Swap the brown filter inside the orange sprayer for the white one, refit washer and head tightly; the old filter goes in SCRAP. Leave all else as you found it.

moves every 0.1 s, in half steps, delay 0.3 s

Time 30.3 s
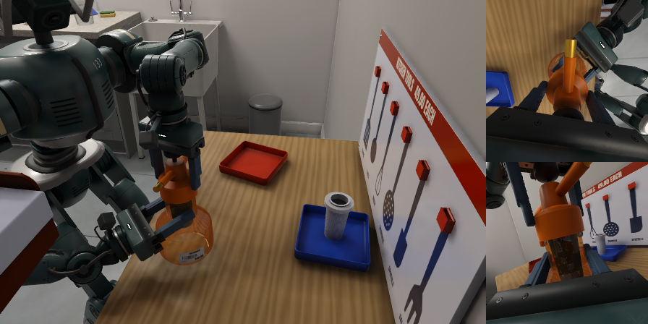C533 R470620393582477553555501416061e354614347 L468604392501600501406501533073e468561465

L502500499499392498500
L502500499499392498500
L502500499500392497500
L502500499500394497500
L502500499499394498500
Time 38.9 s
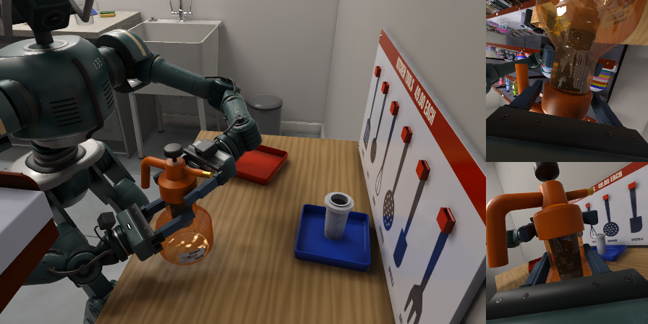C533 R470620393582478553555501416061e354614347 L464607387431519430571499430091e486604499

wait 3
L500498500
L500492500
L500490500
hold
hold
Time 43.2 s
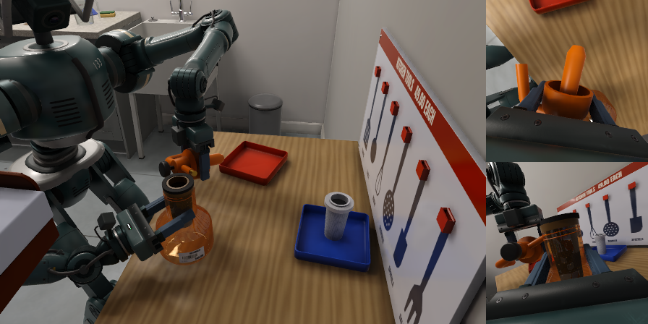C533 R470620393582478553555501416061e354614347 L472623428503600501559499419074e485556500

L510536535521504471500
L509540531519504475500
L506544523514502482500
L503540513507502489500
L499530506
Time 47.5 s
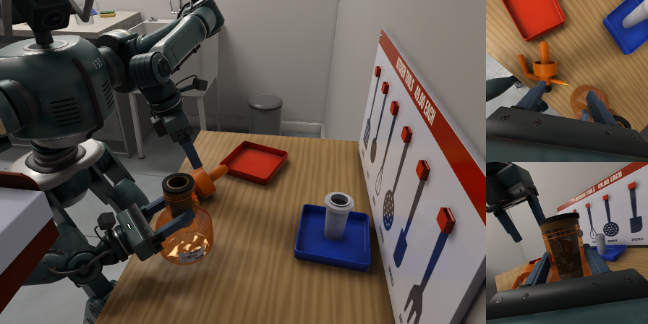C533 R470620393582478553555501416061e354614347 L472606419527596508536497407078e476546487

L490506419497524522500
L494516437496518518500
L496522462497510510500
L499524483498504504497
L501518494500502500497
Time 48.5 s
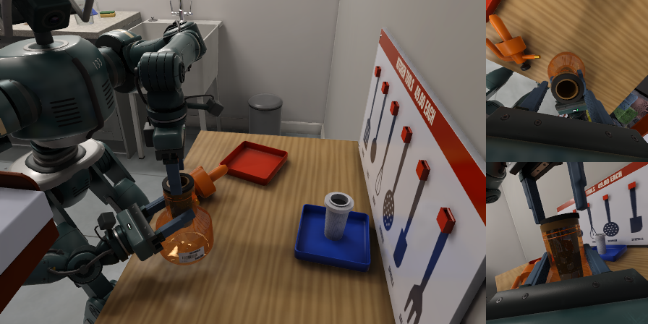C533 R470620393582478553555501416061e354614347 L469603391502600501510500401071e466557466

hold
L501504502
L501506502
L501508502
L500506500
L500504500
hold
L500500500500500500485
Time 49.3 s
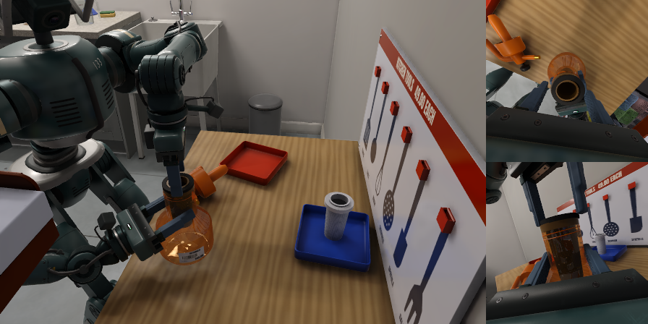C533 R470620393582478553555501416061e354614347 L469604392502600501510500401071e467557466

hold
hold
hold
hold
L500496500
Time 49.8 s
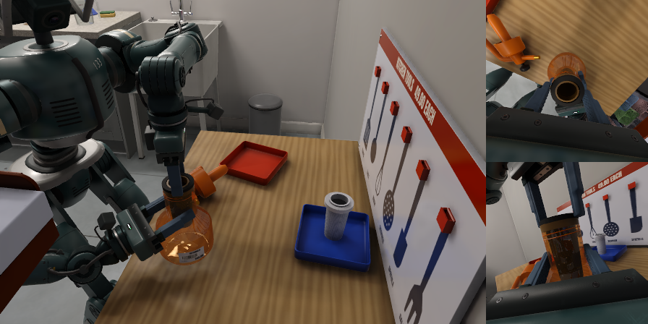C533 R470620393582478553555501416061e354614347 L469605392502600501511500401058e467557466

L500490500
L500486500
L500486500500500500494
L500490500
L500492500
hold
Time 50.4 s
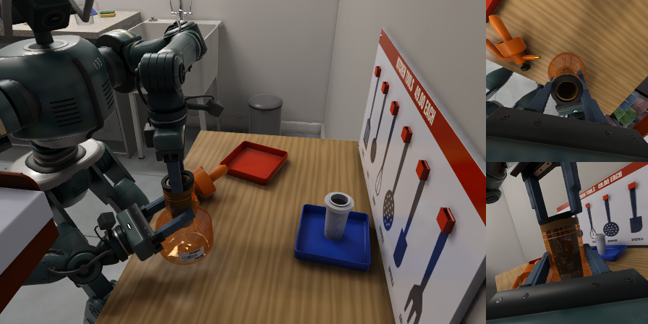C533 R470620393582478553555501416061e354614347 L469603392502600500511500401056e467556466

hold
hold
L500500500500500500503
hold
L505492503500502500500
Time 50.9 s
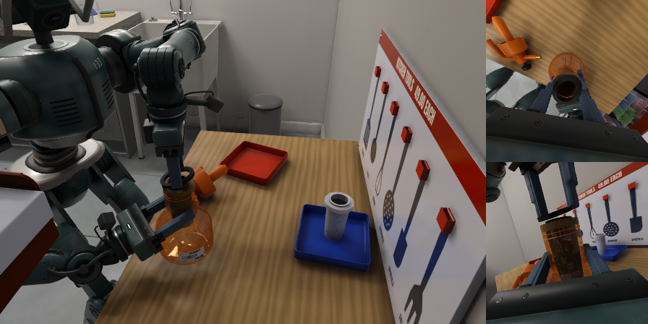C533 R470620393582478553555501416061e354614347 L469601392502600501511500401050e466556466

L515480506500506500497
L538476516500516500500
L565484528500526500500
L577512534500530500500
L572544530500528500500
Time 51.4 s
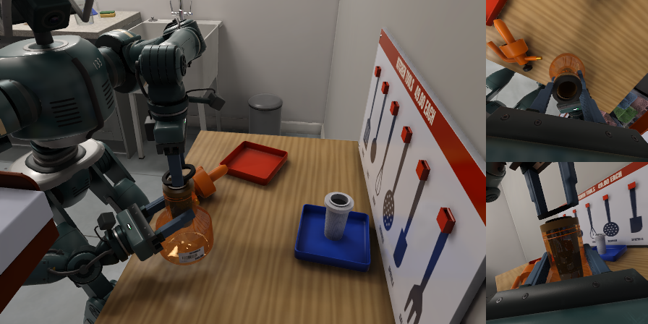C533 R470620393582478553555501416061e354614347 L470599392502600501509500400050e466555466

L557574524500524500500
L543592520500518500503
L534602514500514500500
L530602512500512500500
L530602512500512500500
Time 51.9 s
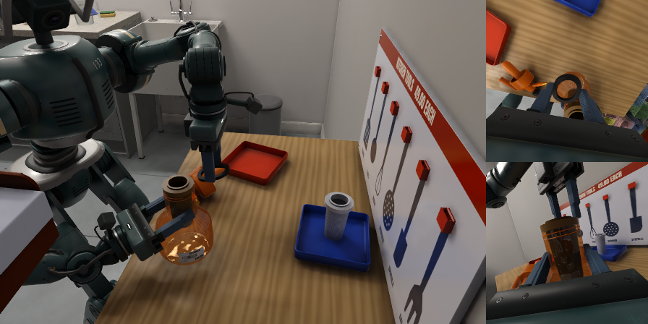C533 R470620393582478553555501416061e354614347 L487605400502600500485500401050e474559473

L527600512500510500500
L523598510500508500500
L515588506499506498497
L507566502
L501544502
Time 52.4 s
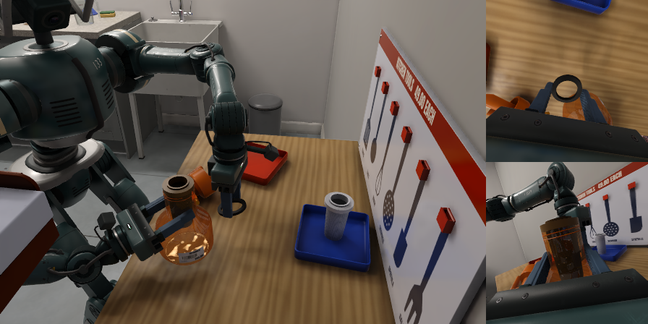C533 R470620393582478553555501416061e354614347 L495632403501600500474501404053e479573476

L500522500
hold
L499502498
L500500500500500500503
hold
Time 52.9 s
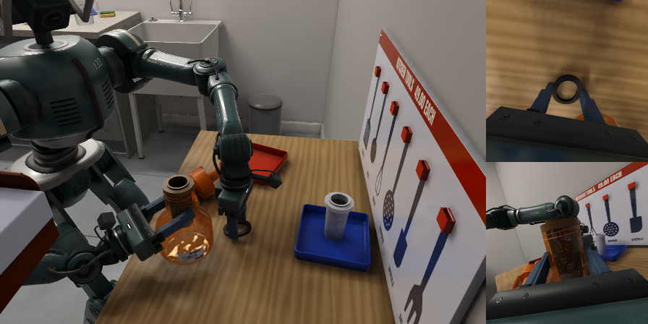C533 R470620393582478553555501416061e354614347 L497648404502600500471501404050e480581477

L500498500500500500497
L500502500
L500506500
L500512500
L500512500
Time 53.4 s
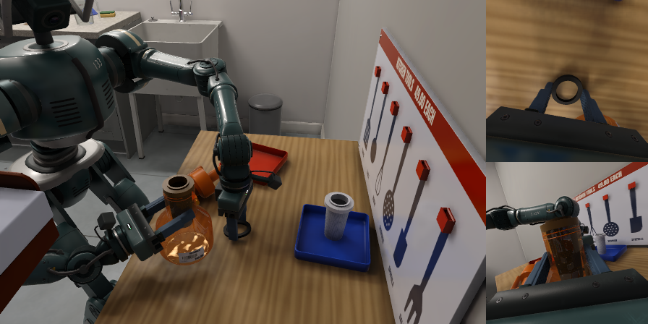C533 R470620393582478553555501416061e354614347 L497648404502600500471501404050e480581476

L500512500
L498514501501500502503
L500512503
L501512504503500500500
L501512504503500500497
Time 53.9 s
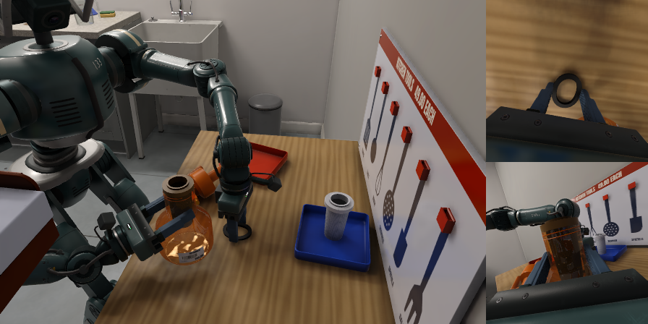C533 R470620393582478553555501416061e354614347 L497650404502600499471500404050e480582476

hold
L501512504500500500500
hold
hold
hold
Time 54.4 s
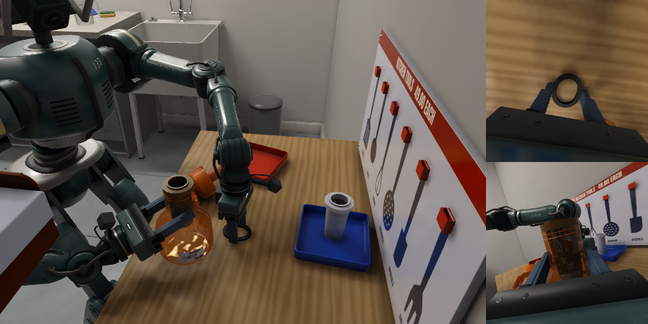C533 R470620393582478553555501416061e354614347 L497650403502600500471501404051e479583475

L500508503
L500504503501500502518
hold
hold
hold
hold
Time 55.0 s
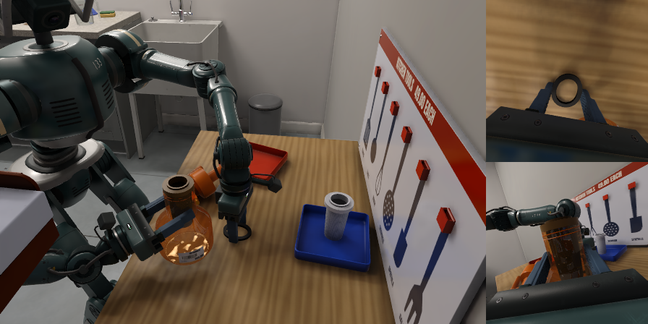C533 R470620393582478553555501416061e354614347 L497650404502600501471501404057e479583476

hold
L499488498
L498468497499500498500
L496436498499502496500
L493412498498504494500
L489396496497506490500
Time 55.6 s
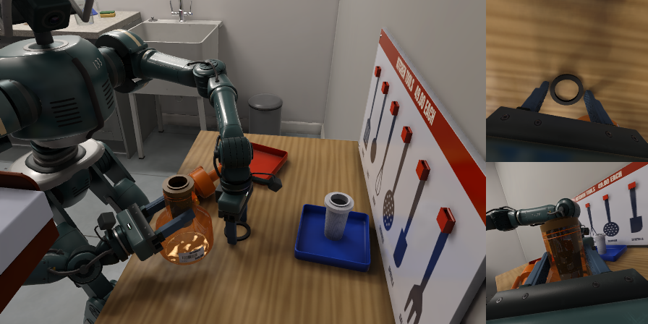C533 R470620393582478553555501416061e354614347 L497648404501600500471501404068e480582476

L483394495496506488503
L479394493495508484500
L477396493492510481500
L473400491491512479500
L471408489490514477500
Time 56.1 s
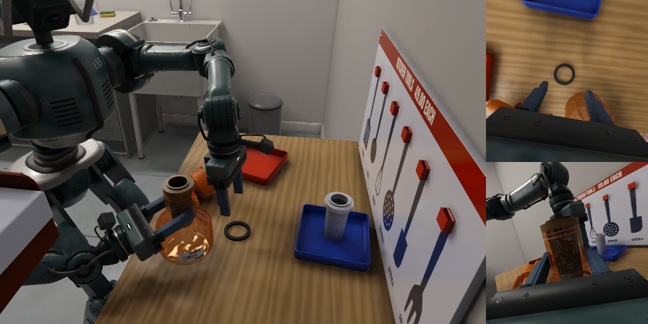C533 R470620393582478553555501416061e354614347 L495627403509600498467501406070e480569479

L466426486489514476500
L462444487486516473504
L459466486485516471500
L458478485484518470503
L456486483483518472500
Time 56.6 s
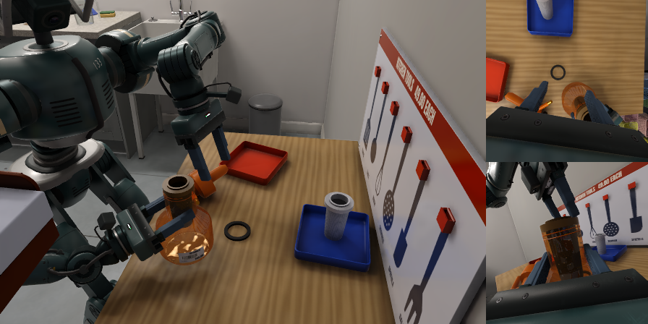C533 R470620393582478553555501416061e354614347 L486601400530595486456501410071e477554482

L456488483482518474500
L456490483481518472500
L456492483479518473500
L464498483483514478500
L475508484485512484503e491492492
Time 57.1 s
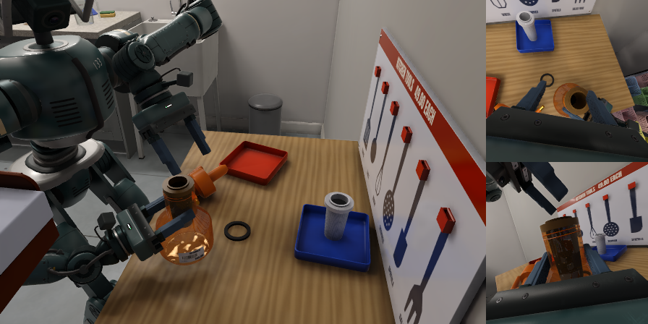C533 R470620393582478553555501416061e354614347 L475596396549580466442501418077e475546485

L490522485491508489500
L502532486
L507530489
L508520494
hold
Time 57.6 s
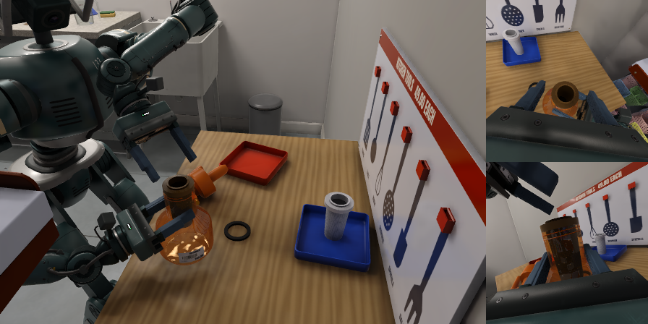C533 R470620393582478553555501416061e354614347 L469598392557566451434502425080e473544483

L502504499
hold
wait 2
L500508500
L502514499
L502516499
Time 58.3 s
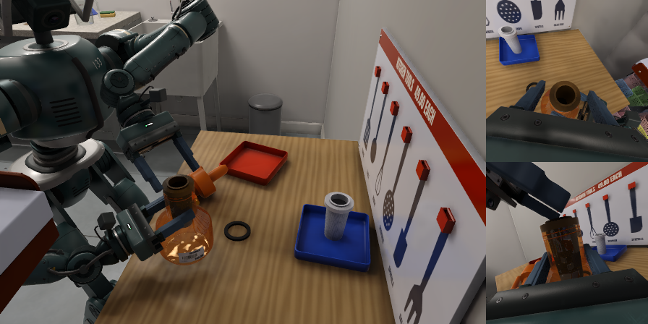C533 R470620393582478553555501416061e354614347 L470602391557566451434502425080e473547481

L502514499
hold
hold
hold
L500500500500500500473
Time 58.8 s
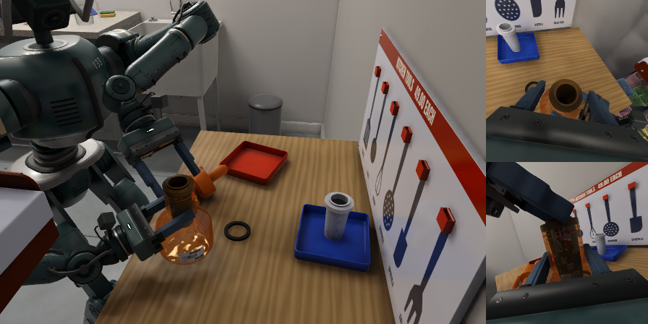C533 R470620393582478553555501416061e354614347 L470605390557566451434502425080e474548481

hold
hold
hold
hold
hold
hold
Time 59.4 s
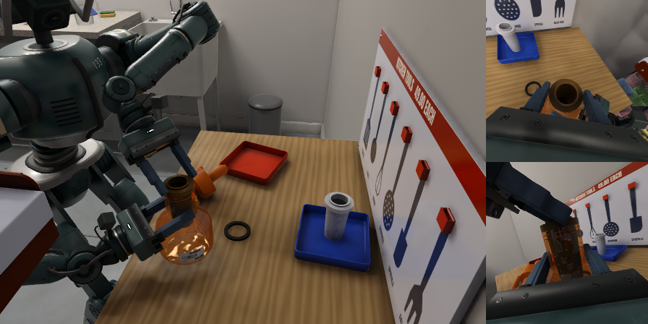C533 R470620393582478553555501416061e354614347 L470605390557566451434502425062e474548481

L500496500500500500490
L500494500
L500492500
hold
L500496500
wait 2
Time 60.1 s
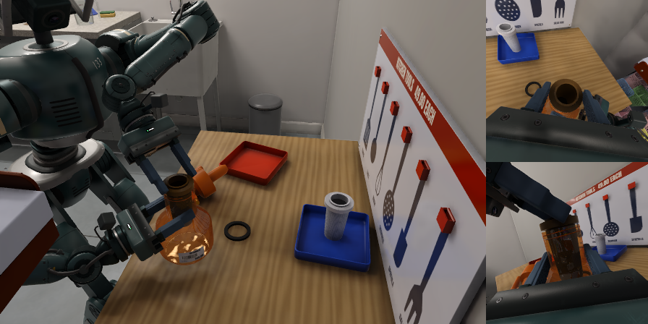C533 R470620393582478553555501416061e354614347 L470604390557566451434502425061e473548481

hold
L500490500
L500478500
L501460502
L501448502
L500436500
L500426500499500498500e487466515
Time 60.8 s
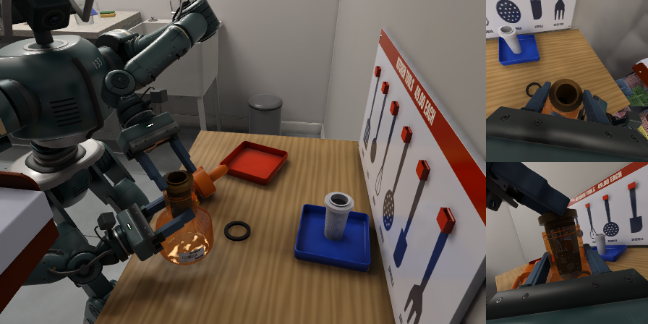C533 R470620393582478553555501416061e354614347 L470601390557566451434502425061e473547481

L501422502e484466515
L501428504e487472515
L509448518500498500500e497480522
L520468535500494500500e507486535
L537492560500490500500e521494552
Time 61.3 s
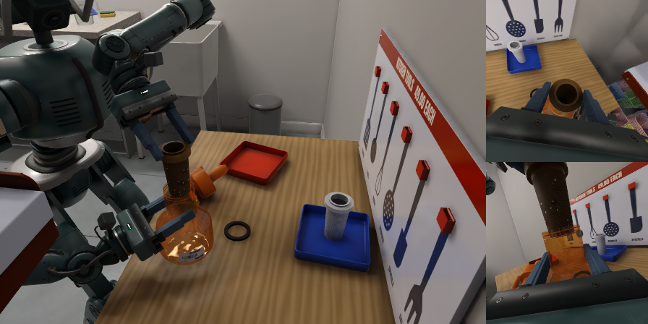C533 R470620393582478553555501416061e354614347 L470583391557566451434501425061e471540485

L546514578500488500500e527502567
L553532588500488500500e532510577
L553540591500486500500e532516577
L553544591500486500500e529520576
L553546591500486500500e525524577
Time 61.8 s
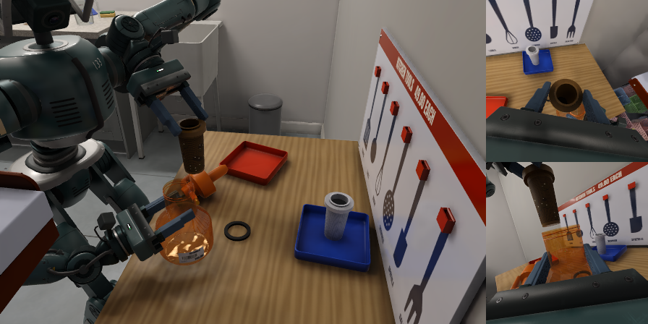C533 R470620393582478553555501416061e354614347 L478580405560566455439501421061e474537496

L552544589500486500500e520526578
L552544589500486500500e516530579
L552544589502488499500e512532580
L552544589503486500500e509536579
L552542589501486502500e501538583
